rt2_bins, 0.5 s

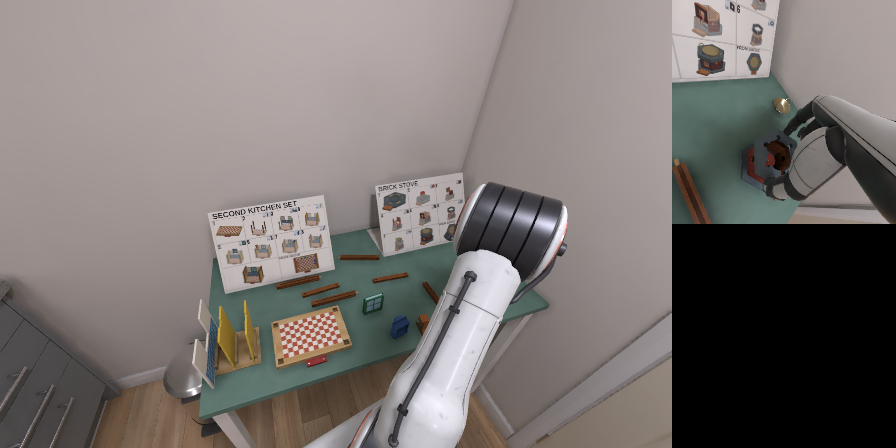R 356 -604 90, -1 -2 -100, 34 -94 1, 62, tips 22 11 177, 22 123 178, 9 64 89, -14 61 79, -31 59 72. Base. Camera 18 115 797, 71 -36 -61, -45 -89 0

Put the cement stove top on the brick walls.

0 128 128 117 127 129 128 168 128 128 128 128 128 128 128 128 128 128 128 128 128 128 128 128 128 128
